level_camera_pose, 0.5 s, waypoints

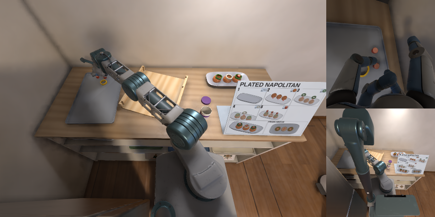R -416 633 697, -38 80 46, 77 0 64, 34, tips 0 -26 158, 100 0 155, 0 27 157, 24 0 99. Base. Head 0 58. Camera 699, 0 84 54, 100 0 0
R396658424462580546577500564034t500500500i500500500m500500500r500500500 B500500500 E500500

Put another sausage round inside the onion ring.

R396668425461580546576500564034
